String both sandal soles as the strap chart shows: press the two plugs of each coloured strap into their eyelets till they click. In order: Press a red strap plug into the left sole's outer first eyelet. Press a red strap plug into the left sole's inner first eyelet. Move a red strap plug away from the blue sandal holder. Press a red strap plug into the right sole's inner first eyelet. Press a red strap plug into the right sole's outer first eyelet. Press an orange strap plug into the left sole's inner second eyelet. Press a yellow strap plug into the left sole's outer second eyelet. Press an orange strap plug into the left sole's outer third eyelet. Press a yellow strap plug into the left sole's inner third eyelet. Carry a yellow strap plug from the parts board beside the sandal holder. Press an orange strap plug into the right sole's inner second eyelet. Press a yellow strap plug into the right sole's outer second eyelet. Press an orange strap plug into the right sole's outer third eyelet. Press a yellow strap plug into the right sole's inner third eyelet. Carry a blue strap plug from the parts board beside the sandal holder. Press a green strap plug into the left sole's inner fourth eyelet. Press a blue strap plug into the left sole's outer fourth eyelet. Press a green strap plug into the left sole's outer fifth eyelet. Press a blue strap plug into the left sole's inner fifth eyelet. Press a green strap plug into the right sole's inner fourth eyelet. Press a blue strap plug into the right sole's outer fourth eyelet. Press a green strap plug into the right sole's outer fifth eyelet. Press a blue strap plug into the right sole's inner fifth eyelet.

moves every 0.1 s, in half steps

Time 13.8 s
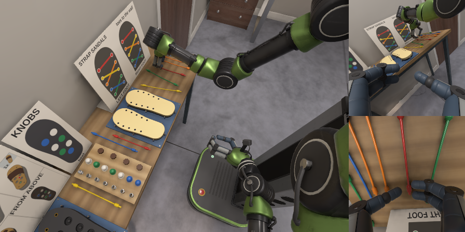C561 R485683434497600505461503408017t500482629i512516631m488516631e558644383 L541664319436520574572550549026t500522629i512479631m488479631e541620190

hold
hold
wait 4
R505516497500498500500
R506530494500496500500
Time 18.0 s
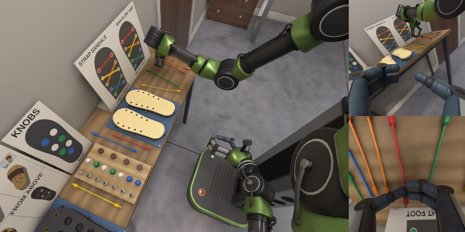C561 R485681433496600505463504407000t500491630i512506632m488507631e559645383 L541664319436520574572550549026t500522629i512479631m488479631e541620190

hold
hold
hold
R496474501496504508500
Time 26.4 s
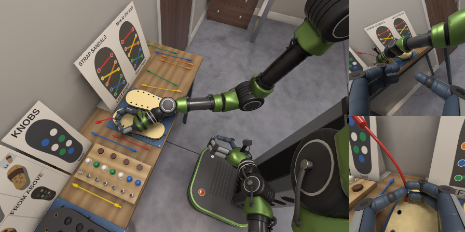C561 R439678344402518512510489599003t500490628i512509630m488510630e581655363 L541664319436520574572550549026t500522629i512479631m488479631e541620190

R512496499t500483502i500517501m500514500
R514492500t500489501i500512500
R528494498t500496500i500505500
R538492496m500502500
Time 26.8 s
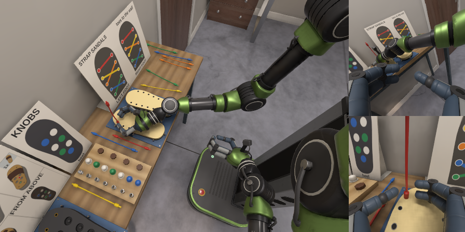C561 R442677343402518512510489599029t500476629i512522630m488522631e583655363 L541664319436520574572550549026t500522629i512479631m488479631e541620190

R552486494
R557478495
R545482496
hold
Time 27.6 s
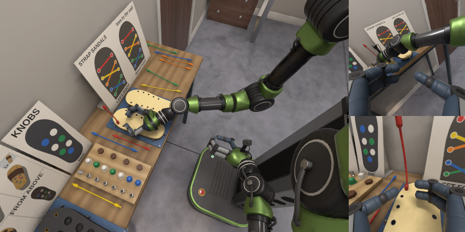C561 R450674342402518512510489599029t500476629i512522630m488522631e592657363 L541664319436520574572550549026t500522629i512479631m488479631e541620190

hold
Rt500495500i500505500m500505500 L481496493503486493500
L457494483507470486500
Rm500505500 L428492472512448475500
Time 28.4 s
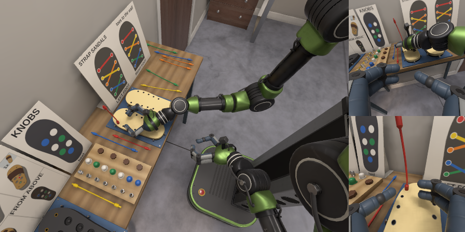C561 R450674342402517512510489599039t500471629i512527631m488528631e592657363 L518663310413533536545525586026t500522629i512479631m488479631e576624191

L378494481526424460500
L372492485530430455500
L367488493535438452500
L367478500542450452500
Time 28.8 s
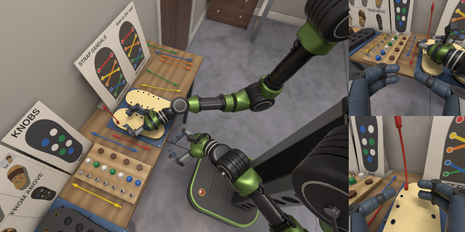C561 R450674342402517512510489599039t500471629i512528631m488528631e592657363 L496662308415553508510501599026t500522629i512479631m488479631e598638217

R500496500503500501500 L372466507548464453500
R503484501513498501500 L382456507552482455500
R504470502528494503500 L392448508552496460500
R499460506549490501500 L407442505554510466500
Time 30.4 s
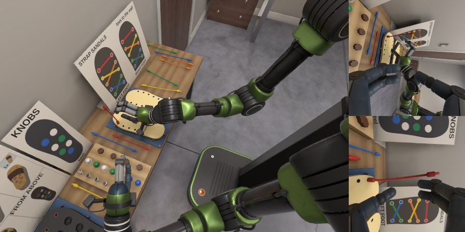C561 R446658342403511521486402488039t500471629i512528631m488528631e579654357 L464634287492529596507405529026t500522629i512479631m488479631e547656257

R502480492586506488500
R500482493585508486500
R499482496586508485500
R498482497586510485500
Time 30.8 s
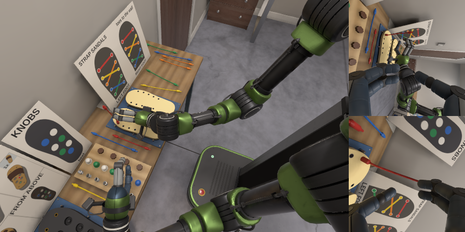C561 R446655341404506529477421442039t500471629i512528631m488528631e574652351 L464634286494526596506404527026t500522629i512479631m488479631e546656256

R499484498588510487500
R499486496586510488500
R501488494585510486500
R501488490585510486500
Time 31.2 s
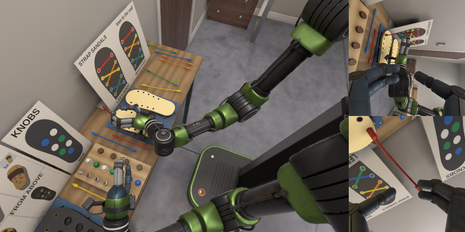C561 R446653341406499535470456416039t500471629i512528631m488528631e569650347 L464634286494527596505404527026t500522629i512479631m488479631e546656256

R501492487583510487500
R499496484577506489500
R497500485565504490500
R492500491549502494500
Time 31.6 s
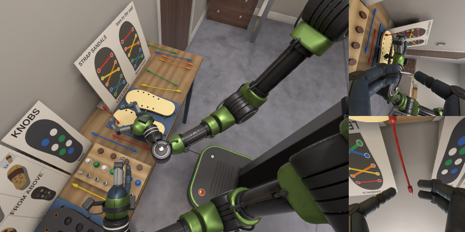C561 R445652338407489536464504407039t500471629i512528631m488528631e566647344 L464634286494527596505404527026t500522629i512479631m488479631e546656256

R488500496533502495500
R491500501518500498500
R496498501509500499500
hold
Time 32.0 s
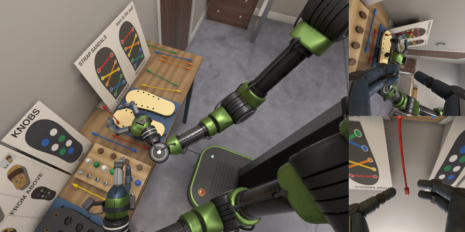C561 R443653338407486535464515408039t500471629i512528631m488528631e563646343 L464634286494527596505404527026t500522629i512479631m488479631e546656256

hold
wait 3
R504498502 L504496502
hold
hold
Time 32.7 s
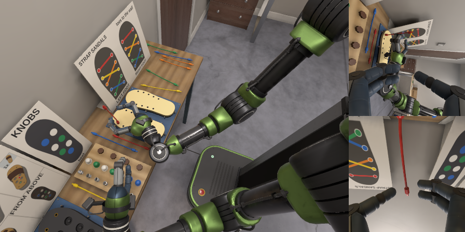C561 R443652338407486534464516408039t500471629i512528631m488528631e563646343 L464634286494527596505404527026t500522629i512479631m488479631e546656256

L504498502
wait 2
R492496506499500498500t500505500i500495500m500495500
R481494511
R470492516501500497500t500505500i500495500m500495500
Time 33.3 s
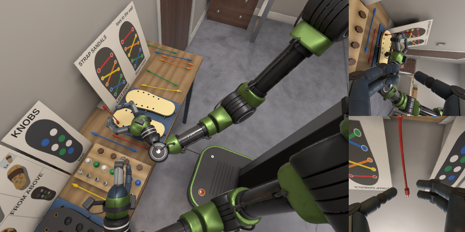C561 R443652338407487535464516408036t500473629i512526631m488526631e562645343 L465634286494527596505404527026t500522629i512479631m488479631e546656256

R467492515501500497500t500505500i500495500m500495500
R471492515t500505500i500495500m500495500
R479494512t500505500i500495500m500495500
R488496508t500505500i500495500m500495500
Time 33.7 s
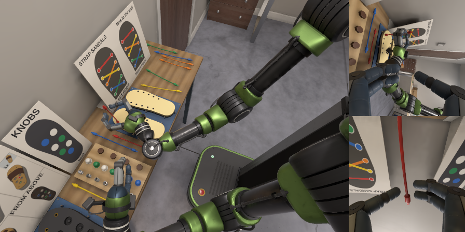C561 R436651341407488535464516408022t500480629i512519631m488520631e558643342 L464634286494527596505404527026t500522629i512479631m488479631e546656256

Rt500505500i500495500m500495500
Rt500505500i500495500m500495500
R503498501t500505500i500495500m500495500
Rt500505500i500495500m500495500
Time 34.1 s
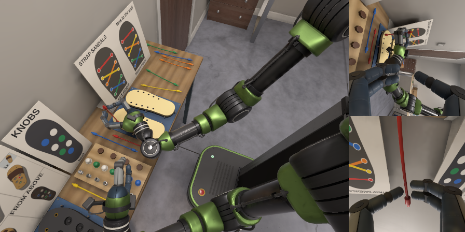C561 R436651341407488534464516408011t500486629i512514631m488514631e557643342 L465634286494527596505404527026t500522629i512479631m488479631e546656256

Rt500505500i500495500m500495500
Rt500505500i500495500m500495500
Rt500505500i500495500m500495500
Rt500505500i500495500m500500499
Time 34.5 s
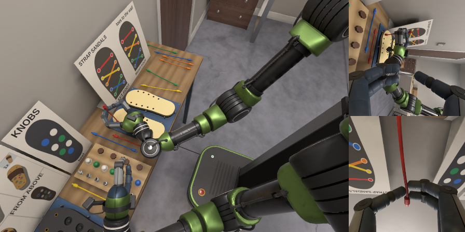C561 R436651341407488535464516408002t500490630i512509631m488510631e557643342 L465634286494527596505404527026t500522629i512479631m488479631e546656256

Rt500501499i500494499m500500499
Ri500496499
Rt500504497i500497497m500496498
Rm500495498
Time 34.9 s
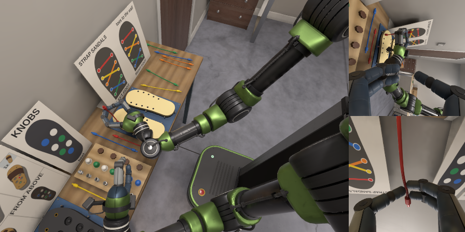C561 R436651341407488535464516408002t500490630i512507632m488511631e557643342 L465634286494527596505404527026t500522629i512479631m488479631e546656256

R505498504492502503500i500498498
R506498508481502508500
R509498513464502515500m500497499
R511500519445502522500
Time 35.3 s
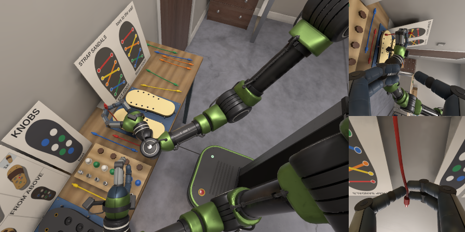C561 R436651342408488536463506407001t500491630i512508631m488509631e557643342 L465634286494527596505404527026t500522629i512479631m488479631e546656256

R514502524431504527500
R513504527425504529500
R513506527424504530500t500505497i500496498m500496498
R513508527424504530500
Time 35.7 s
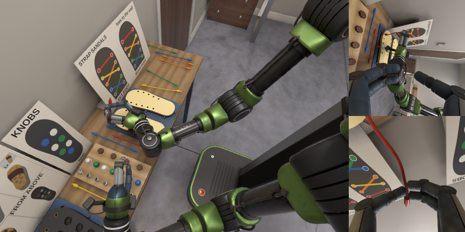C561 R438652346410489543463463415001t500491630i512509631m488509631e559644344 L465634286494527596505404527026t500522629i512479631m488479631e546656256

R515510526424504530500t500506497i500495498
R515512526422504528500m500495498
R515512526422504528500t500507496i500494497
R513514527422504528500
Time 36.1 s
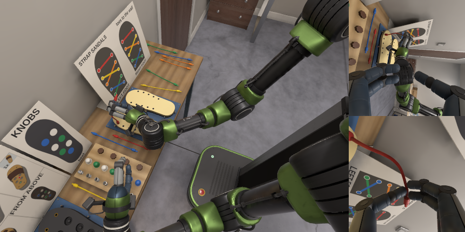C561 R440654350413495549472424442001t500491630i512509631m488509631e563647347 L465634286494527596505404527026t500522629i512479631m488479631e546656256

R512516525422502528500
R512518525422502528500
R511518524422500528500
R513518523424500527500
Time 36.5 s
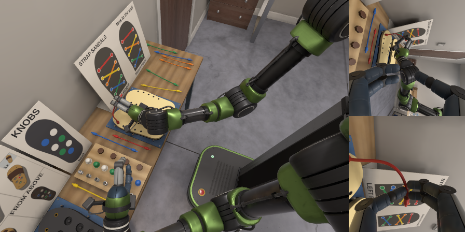C561 R442657354414503551484404478000t500491630i512508631m488509631e568650352 L465634286494527596505404527026t500522629i512479631m488479631e546656256

R512520521423500525500
R512520521423500525500
R510520518422500528500
R510522518422498528500
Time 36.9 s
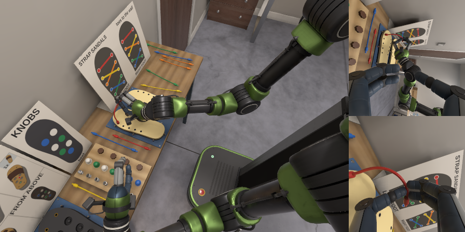C561 R443662358413513547501404528000t500491630i512508631m488509631e575653357 L465634286494527596505404527026t500522629i512479631m488479631e546656256

R508522516422498528500
R508522516422498528500
R507522514422498528500
R507524510424498530500
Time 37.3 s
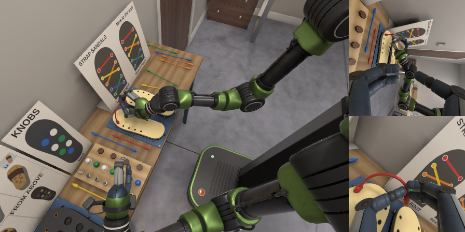C561 R444666360410519540515428568000t500491630i512508631m488509631e582655362 L465634286494527596505404527026t500522629i512479631m488479631e546656256

R506522508427496528500
R506522506433496526500
R503516505441498523500
R502514503453498520500
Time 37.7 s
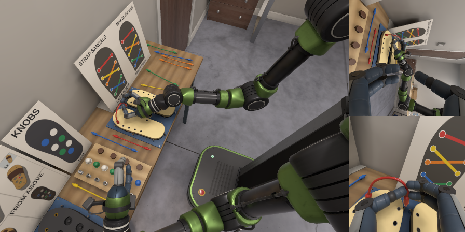C561 R444670361407519530522463590000t500491630i512508631m488509631e587656364 L465634286494527596505404527026t500522629i512479631m488479631e546656256

R501510502464498515500t500505497i500497498m500496498
R504506502476498511500t500504498i500498499m500497499
R503504501484500506500
hold
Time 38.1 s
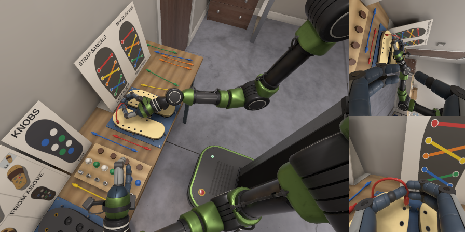C561 R444671361405517527523481595000t500491630i512508631m488509631e588656364 L464634286494527596505404527026t500522629i512479631m488479631e546656256

R503498501497500502500
R503498501
hold
hold
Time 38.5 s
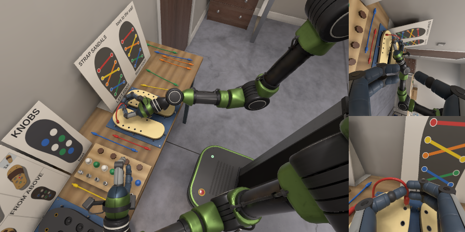C561 R444671361405517526524483596000t500491630i512508631m488509631e588656364 L465634286494527596505404527026t500522629i512479631m488479631e546656256

hold
R504506499
R503512498
R503514498t500504498
R502512499
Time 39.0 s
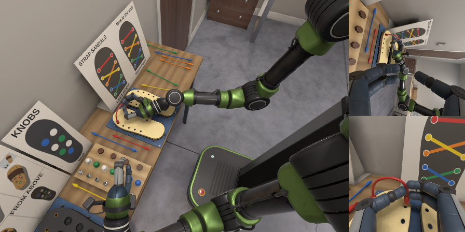C561 R445673361405517526524483596000t500491630i512508631m488509631e588657364 L465634286494527596505404527026t500522629i512479631m488479631e546656256

R501508502
R501506502
R501506502
R501504502
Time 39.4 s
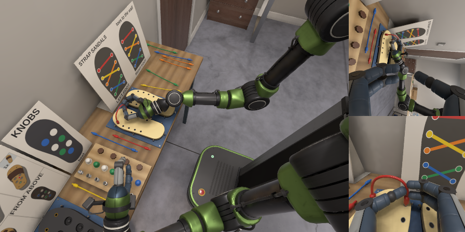C561 R444675361405517526524483596000t500491630i512508631m488509631e588656364 L465634286494527596505404527026t500522629i512479631m488479631e546656256

R501504502
hold
Ri500497498
Rt500505497i500496498m500496498
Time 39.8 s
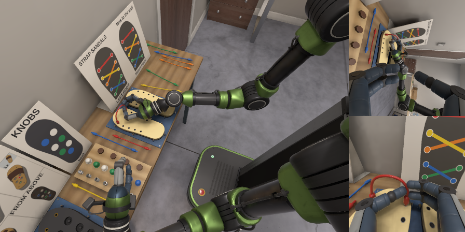C561 R444675361405517526524483596000t500491630i512508631m488509631e588656364 L465634286494527596505404527026t500522629i512479631m488479631e546656256

R503500501
Rt500507496i500495497m500495497
Rt500509494i500493496m500493496
R503502498t500510494m500492496
R503504498i500492496
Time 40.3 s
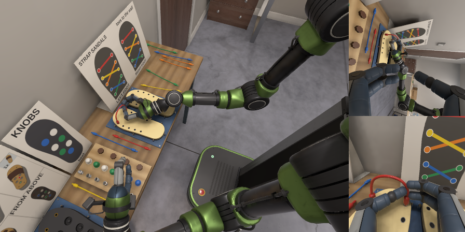C561 R444675361405517526524483596000t500492630i512508631m488509631e588656364 L465634286494527596505404527026t500522629i512479631m488479631e546656256

R503506498
R503508498t500509494
R503512498
R504514499
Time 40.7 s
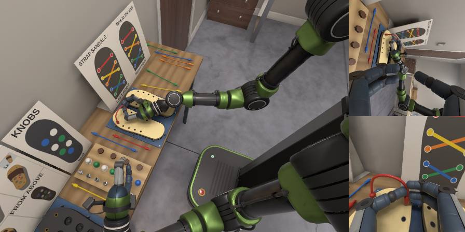C561 R444676360405517527524483596000t500492629i512507631m488509631e587656364 L465634286494527596506404527026t500522629i512479631m488479631e546656256

R504516499
R504518499
R504520499
R503520498
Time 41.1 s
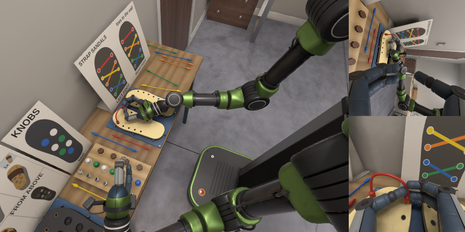C561 R444677361405516527524483596000t500492629i512507631m488510631e587656364 L465634286494527596506404527026t500522629i512479631m488479631e546656256

R503520498
R503520498
hold
hold
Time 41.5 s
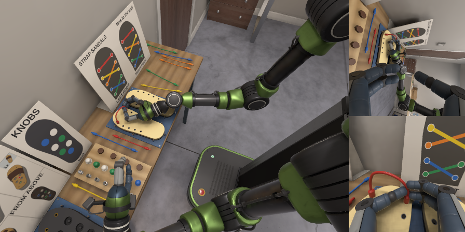C561 R444678361405516527524483596000t500492629i512507631m488510631e587656364 L465634286494527596505404527026t500522629i512479631m488479631e546656256

hold
R505504497t500507495i500495496m500493496
R506496498t500499498i500502498m500501498
R506494498t500489500i500511500m500508500
R506494498t500486500i500513500m500511500
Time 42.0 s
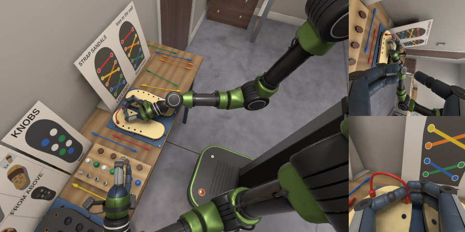C561 R444677360405517526524483596004t500490628i512510630m488512630e588656364 L464634286494527596505404527026t500522629i512479631m488479631e546656256

R511494498t500486501i500513501m500511501
R517494496t500493500i500507500m500506500
R527494494t500498500
R537492490
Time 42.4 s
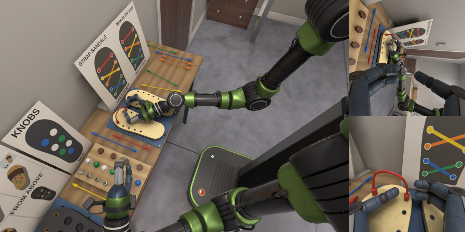C561 R447677360405517526523483596027t500477629i512522631m488521631e590657364 L465634286494527596505404527026t500522629i512479631m488479631e546656256

R549484486
R558478483499500498500i500499500
R564472474491496490500
R561470466482494476500
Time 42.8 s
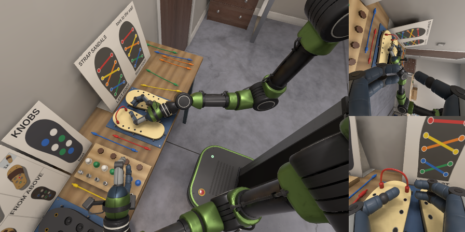C561 R455674357405519526523484596027t500478629i512521630m488521630e599658364 L465634286494527596505404527026t500522629i512479631m488479631e546656256

R547478459473494463500
R530490458468496452500
R516500456466500443500
R511504452466502439500
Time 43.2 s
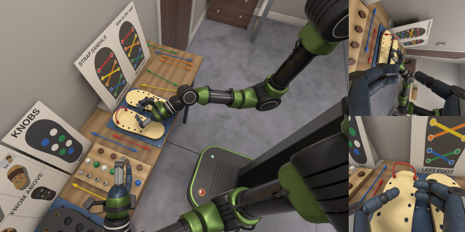C561 R462672349413546517517496598026t500478629i512521630m488521630e599658364 L465634286494527596505404527026t500522629i512479631m488479631e546656256

R512506446467506433500
R515506439469510429500
R517502433471514425500
R522498425475514423500
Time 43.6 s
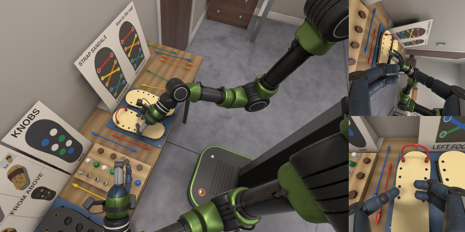C561 R464674339439579509522506597026t500478629i512521630m488521630e584656362 L465634286494527596505404527026t500522629i512479631m488479631e546656256

R526494417478514421500
R529492411481514421500
R529494411486514430500
R527500419490510439500
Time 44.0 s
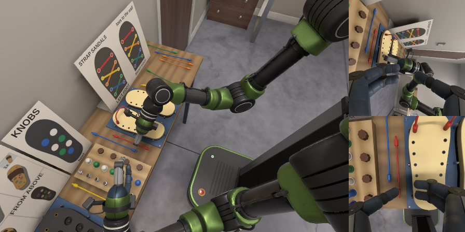C561 R469674324480598503533504594026t500478629i512521630m488521630e566650357 L464634286494527596505404527026t500522629i512479631m488479631e546656256

R520512441494506458500
R514522464497502473500
R509522484
L504498502
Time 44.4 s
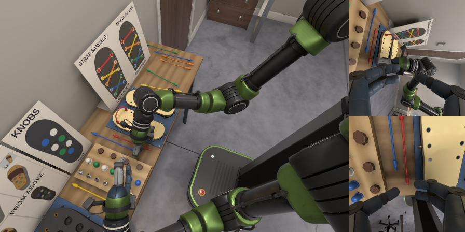C561 R472677316500600501536499593026t500478629i512521630m488521630e559646353 L464634286494527596505404527026t500522629i512479631m488479631e546656256

hold
hold
hold
Rt500504503i500496502m500496502
R503498501
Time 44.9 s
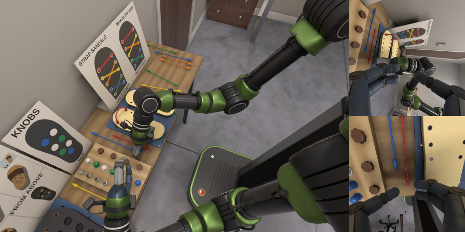C561 R472678316500600500536500593025t500478630i512520631m488521631e559646353 L465634286494527596505404527026t500522629i512479631m488479631e546656256

Rt500504503i500496502
Rt500504503i500496502m500496502
Rt500504503i500496502m500496502
Rt500504503i500496502m500496502
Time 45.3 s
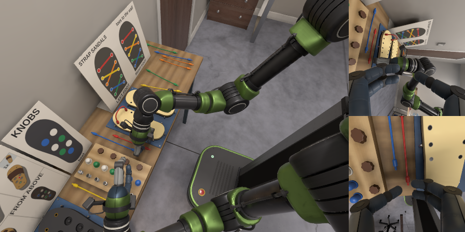C561 R472678316500600500536500593016t500483634i512516634m488516634e559646353 L465634286494527596505404527026t500522629i512479631m488479631e546656256

Rt500504502i500496501m500496501
Rt500504502i500496501m500496501
Rt500504502i500496501m500496501
Rt500502503i500496501m500496501
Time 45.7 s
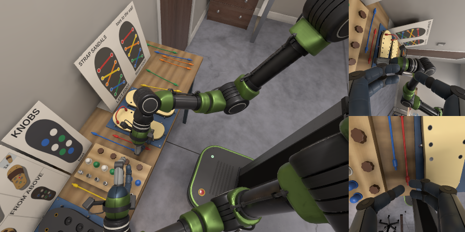C561 R472678316500600500536500593007t500488637i512511635m488512635e559646353 L465634286494527596505404527026t500522629i512479631m488479631e546656256

Rt500499503i500496501m500496501
Rt500497504i500496501m500496501
Rt500496504i500497501m500496501
R503494501t500496504i500498502m500498502
